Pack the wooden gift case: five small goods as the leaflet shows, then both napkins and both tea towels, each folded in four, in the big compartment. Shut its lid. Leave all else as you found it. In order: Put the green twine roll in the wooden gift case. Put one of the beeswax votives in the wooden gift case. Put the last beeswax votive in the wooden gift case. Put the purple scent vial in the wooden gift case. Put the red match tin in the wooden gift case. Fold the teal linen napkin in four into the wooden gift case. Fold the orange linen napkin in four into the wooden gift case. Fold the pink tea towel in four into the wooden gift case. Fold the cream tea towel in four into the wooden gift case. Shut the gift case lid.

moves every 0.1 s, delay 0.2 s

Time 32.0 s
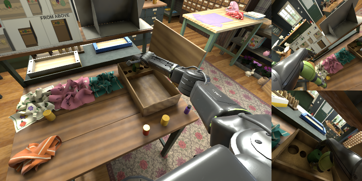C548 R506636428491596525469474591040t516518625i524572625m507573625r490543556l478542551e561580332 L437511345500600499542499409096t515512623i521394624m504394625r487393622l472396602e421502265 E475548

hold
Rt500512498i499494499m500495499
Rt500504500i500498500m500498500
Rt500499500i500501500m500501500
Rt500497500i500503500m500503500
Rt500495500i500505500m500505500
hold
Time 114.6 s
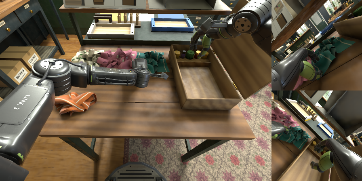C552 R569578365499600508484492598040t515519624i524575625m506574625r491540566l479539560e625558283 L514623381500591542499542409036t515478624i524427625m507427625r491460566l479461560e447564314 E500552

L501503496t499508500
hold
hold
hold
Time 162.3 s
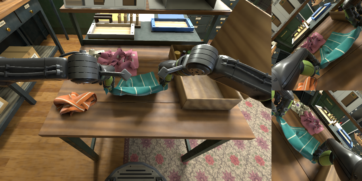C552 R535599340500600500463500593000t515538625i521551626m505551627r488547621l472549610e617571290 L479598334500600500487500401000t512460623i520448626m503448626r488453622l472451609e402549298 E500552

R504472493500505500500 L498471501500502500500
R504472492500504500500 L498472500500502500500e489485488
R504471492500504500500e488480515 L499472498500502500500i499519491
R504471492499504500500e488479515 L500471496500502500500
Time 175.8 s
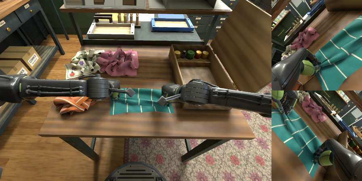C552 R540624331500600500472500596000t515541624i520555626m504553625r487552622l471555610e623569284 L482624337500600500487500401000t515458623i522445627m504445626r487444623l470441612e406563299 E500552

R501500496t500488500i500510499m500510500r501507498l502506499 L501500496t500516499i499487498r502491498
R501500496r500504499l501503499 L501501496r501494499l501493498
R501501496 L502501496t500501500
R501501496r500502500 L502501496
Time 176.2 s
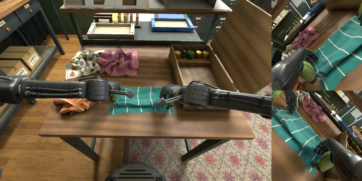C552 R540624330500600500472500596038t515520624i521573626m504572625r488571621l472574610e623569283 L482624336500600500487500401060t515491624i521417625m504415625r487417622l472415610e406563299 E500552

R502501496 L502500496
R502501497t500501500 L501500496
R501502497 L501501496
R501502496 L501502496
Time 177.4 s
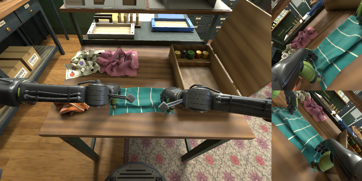C552 R541625327500600500472500596038t515521624i521573625m504574625r487574621l472576609e624570281 L482625332500600500487500401062t515491625i521415625m504414625r487414622l472412609e406564299 E500552

L501502496t500501500m500501500
R501502499 L501501495
L501501495
Lm501501500
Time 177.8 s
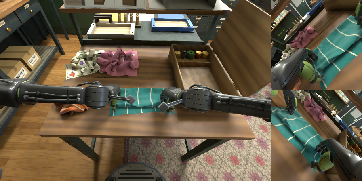C552 R541625327500600501472499596038t515521624i521573625m504573625r487574621l472576609e624570282 L482625330500600500487500401061t515491624i521415625m504414625r487414622l472412609e406565299 E500552

Rt499499501 Lt500501500
L501502499
Rm499500500
R502502499t500499500
L502501499t500502499
Lm499500500
hold
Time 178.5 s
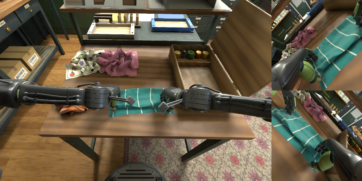C552 R541625327500600500472500596037t515521625i521573625m504573625r487574621l472576609e624570282 L482625330500600500487500401061t515491625i521415625m505415625r487414622l472412609e405565298 E500552

Rm501501500 L501501499t500500501
R501499499 L501499499t500499501
R501495499 L501494499
R501489500 L501488500
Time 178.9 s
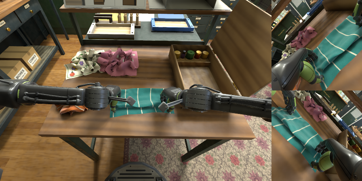C552 R541625327500600500472500596037t515521624i521573625m504573625r487574621l472576609e624570281 L482625329500600500487500401063t515493624i521415625m504415625r487414622l472412609e406565299 E500552

R502483501 L500482501
R502480502 L498480502
R503481505 L496481504
R504483507 L493482507
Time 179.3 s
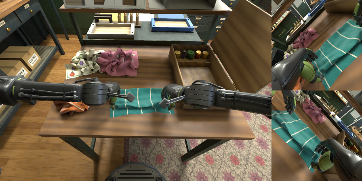C552 R541619327500600500472500596038t515520625i521573625m505574625r487574621l472576609e625568282 L482619330500600500487500401062t515492625i521415625m504415625r487414622l472412609e405563299 E500552

R505484509 L492483509
R505484509 L492483510e485485489
R504484509 L491484509
R504486508 L492486508
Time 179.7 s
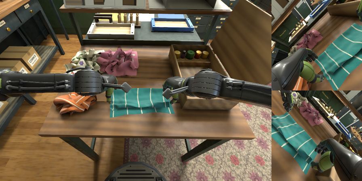C552 R542611331500600500472500596038t515520625i521573625m505574625r487574621l472576609e625564282 L478611333500600500487500401062t515492625i521415625m504415625r487414622l472412609e402558297 E500552

R504490506 L494489506
R503494503 L497493504
R502497501 L500497501
hold
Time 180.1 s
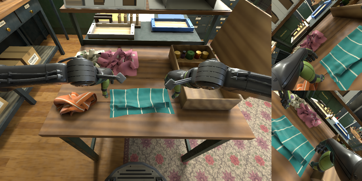C552 R543606334500600500472500596038t515520625i521573625m505574625r487574621l472576609e625561283 L475605337500600500487500401062t515492625i521415625m504415625r487414622l472412609e399554295 E500552

hold
hold
L501501499
hold
R501502499
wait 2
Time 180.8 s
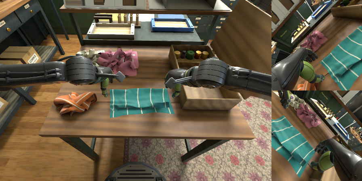C552 R543605334500600500472500596038t515520625i521573625m505574625r487574621l472576609e625561283 L475605337500600500487500401062t515492625i521415625m504415625r487414622l472412609e399553295 E500552

hold
R501503498t500504499i500499500m500499500r500496500l500496500 L503503497t500489500i500513500m500512500r500512500l500512500
R499506497t501513497i500494499m500497499 L504506495
R498510497500501500500t500505499i500498500m500499500 L506509493t500489500i500512500m500512500r500512500l500510500
R497511497t501512497i500494499m500496499 L508511492t500491500i500504500l500504500
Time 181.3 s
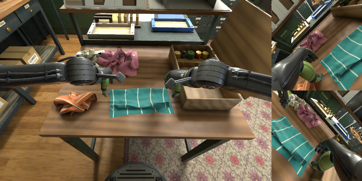C552 R543606334500600500472500596036t515522624i521572625m505573625r487572621l472573609e625561283 L475606336500600500487500401050t515487625i521422625m504422625r487421622l472420610e399553295 E500552

R496512496500501501500t500498501i500500501m499500500 L509512492500501500500t500497500i500503500m500504500r500504500l500504500
R496512496t501508499i500495499m500497500 L509512492t500497500
R497513496500501500500t500496501i500501500m500500501e490503512 L508512491t500495499i500503500m500502500
R497513496t499493502i500502501m500499501 L508513490t500499500i500499500m501500500
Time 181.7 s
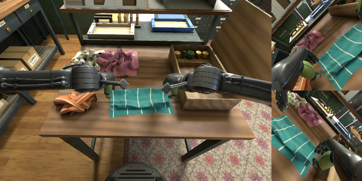C552 R541610333500600500473500596024t516531623i521568625m504571625r487570621l472572609e624563284 L478610334500600500486500401032t515478625i521430625m504430625r487430622l472427609e401556296 E500552

R496512496500501500500i500503501 L508513491t500499500i501500500e497505497
R496512496 L508513492t500501500m500499500e499503498
R498514497500501500500 L507514493i500501500
R499515497 L506515494
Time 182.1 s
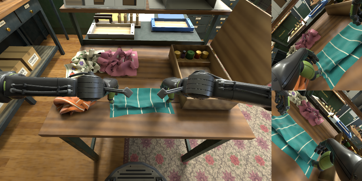C552 R539615331500600500475500597029t515525625i521569626m504570626r487570621l472572609e623565285 L481615330500600501486500401030t515475625i521430625m504431625r487430622l472428609e403559298 E500552

R499515498 L504515496
R500516499 L502516498
R501514499 L501513499
R502510499 L501509499
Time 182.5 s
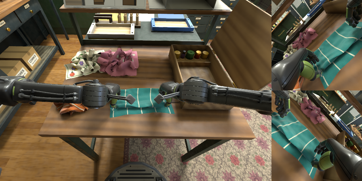C552 R538621331500600500475500597030t515524625i521569625m504570626r487570621l472572609e621568286 L482621328500600500486500401030t515476624i521431625m504430625r487430622l472428609e405563299 E500552

R502505499 L501505498
hold
R501501499 L501501499
hold
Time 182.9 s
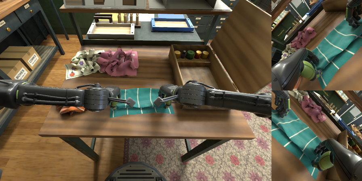C552 R538624331500600500475500597030t515524625i521569625m504570626r487570621l472572609e621570285 L482624328500600500486500401030t515476624i521431625m504430625r487430622l472428609e405565298 E500552

hold
R501502500t500507500i500495500m500494500r500495500l500495500 Lt500495500i500504500m500505500r500506500l500505500
hold
Rt500507500i500495500m500494500r500495500l500495500 Li500504500m500505500r500506500l500505500
Rt500506500i500495500m500494500r500495500l501495500 L501501499t500496500i500504500m500505500r500506500l501506500
Rt500505500i500495500m500494500r500495500l501495500 Lt500496500i500504500m500505500r500506500l501506500
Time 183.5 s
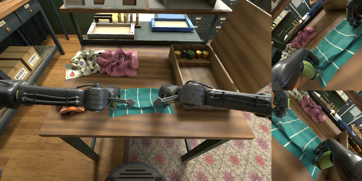C552 R538624331500600500475500597020t515530625i521564625m504564626r487565621l472567609e621570285 L482624328500600500486500401022t515472624i521435625m504435625r487435622l472432609e405565298 E500552

Rt500506500i500494500m500494500r500495500l500495500 Lt500496500i500504500m500505500r500506500l500506500
Rt500506500i500494500m500494500r500495500l500495500 Lt500496500i500504500m500505500r500506500l500505500
Rt500506500i500494500m500494500r500495500l500495500 Lt500496500i500504500m500505500r500506500l500505500
Rt500506500i500494500m500494500r500495500l500495500 Lt500495500i500505500m500506500r500506499l500506500
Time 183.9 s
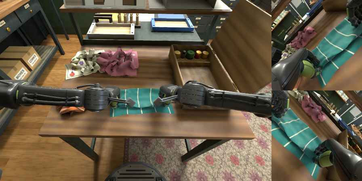C552 R538624331500600500475500597006t515537625i521558626m504557626r487559621l472561609e621571285 L482624328500600500486500401012t515467624i521439625m504441625r487443622l472439609e405565298 E500552

Rt500507499i500494499m500494499r500495500l500495500 Lt500495500i500505500m500506500r500506499l500506500
Rt500507499i500492498m500493499r500495500l500495500 Lt500495500i500505500m500506500r500506500l500506500
Rt501509497i500494498m500496498r500493500l500493500 Lt500495500i500505500m500506500l500505500
Rt502521492i499488496m501493496 Lt500494500i500506500
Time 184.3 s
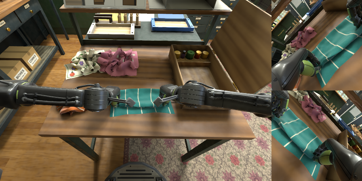C552 R538624331500600500475500597000t515539626i521554626m504552627r487553622l472555609e621570285 L482624328500600500486500401001t515462625i521445625m504448626r487450621l472447610e405565298 E500552

Rt504532486i498483493m501491495 Lt500492499i500506499m500504499
Rt505534484i497481492m501490495 Lt500491497m500504498
Ri498482492 Lt502479492i499511496m501508496
Rm501489494 Lt503469486i498517493m502511494
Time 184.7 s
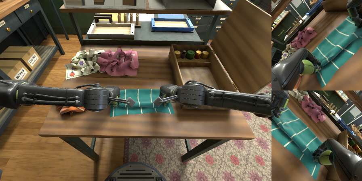C552 R538624331500600500475500597000t514541625i521552626m504551626r487547622l472549609e621570285 L482624328500600500486500401000t515461626i521447626m503450627r487453622l472451610e405565298 E500552

Lt504466484i498519492m502511494
hold
hold
hold
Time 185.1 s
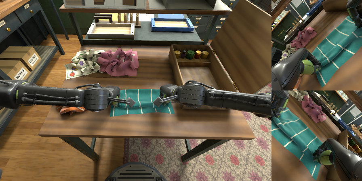C552 R538624331500600500475500597000t513542625i521552626m503551626r487547622l472548609e621571285 L482624328500600500486500401000t515460625i521448626m508451626r487453622l472451610e405565298 E500552

hold
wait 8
R501500499 L501500499
R501498498 L501498499499500500500
R502495497 L502495498
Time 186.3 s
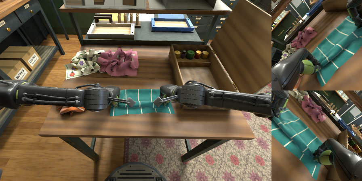C552 R538624331500600500475500597000t513542625i520552626m503551626r487547622l472548609e621571285 L482624328500600500486500401000t515460625i520448626m508451627r487453622l472451610e405565298 E500552

R502493497 L502493497
R503494496 L502494495
R503496494500500501500 L501495493
R504498493 L502497492
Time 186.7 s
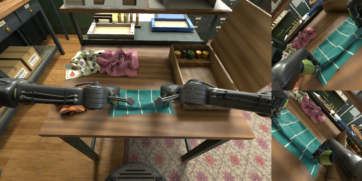C552 R538622330500600500475500597000t513542625i520552626m503551626r487547622l472548609e621570285 L482622327500600499486499401000t515460625i520448626m508451627r487453622l472451610e405564298 E500552

R505499493 L502499491
R505500494 L502501492
R503500495 L502501494
R502501497r501496498
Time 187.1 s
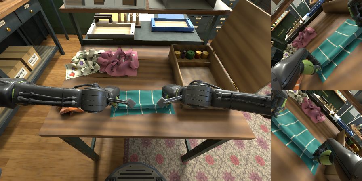C552 R540620327499600500475500597000t513542625i520552626m503551626r487547622l472548609e623569283 L482620324500600500486500401000t516460625i520448626m508451627r487453622l472451610e405564298 E500552

R502501499
hold
hold
hold
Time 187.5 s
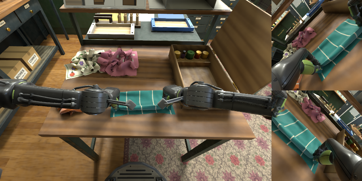C552 R540620326499600500475500597000t513542625i520552626m503551626r488543620l472548609e624569282 L483621323500600500486500401000t516460625i519448626m508451627r487453622l472451610e405564298 E500552

hold
hold
hold
hold
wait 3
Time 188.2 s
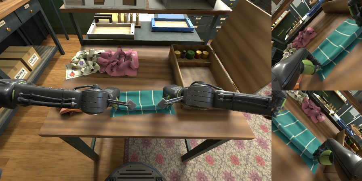C552 R540620326499600500475500597000t513542625i520552626m503551626r488543620l472548609e624569282 L483621323500600499486499401000t516460625i519448626m508451627r487453622l472451610e405564298 E500552

hold
hold
hold
hold
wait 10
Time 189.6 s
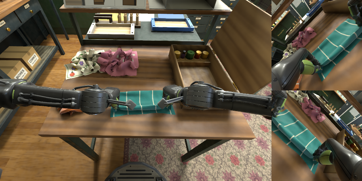C552 R540620326499600500475500597000t513542625i520552626m503551626r488543620l472548609e624569282 L483621323500600499486499401000t516460625i519448626m508451627r487453622l472451610e405564298 E500552

hold
hold
hold
hold
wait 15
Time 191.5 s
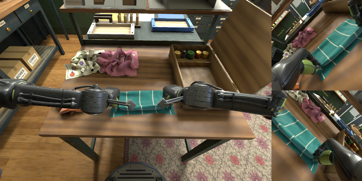C552 R540620326499600500475500597000t513542625i520552626m503551626r488543620l472548609e624569282 L483621323500600499486499401000t516460625i519448626m508451627r487453622l472451610e405564298 E500552

hold
hold
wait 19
R502502498500499500500 L501501497
R503502496500498500500 L502501495
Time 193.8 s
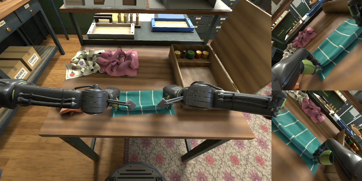C552 R540620326499600500475500597000t513542625i520552626m503551626r488543620l472548609e624569282 L483621323500600499486499401000t516460625i519448626m508451627r487453622l472451610e405564298 E500552

R503502494501497500500 L502501493
R504502493501496500500 L503502492
R504503493500496499500 L503502491e493498495
R504504493500496499500 L502503491e493497495
